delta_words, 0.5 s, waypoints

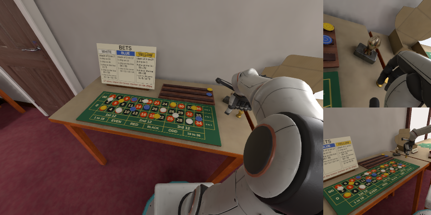R 424 498 496, -1 100 0, 82 1 58, 22, tips 24 36 155, 24 97 157, 9 62 105, -14 57 93, -30 55 85. Base. Camera 565, 0 69 73, 100 0 0

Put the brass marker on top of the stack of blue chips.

R right 86 down 11 away 18 tipaway 1 cw 7 tipright 1t500500500i500500500m500500499r500500500l501500499 B500500500
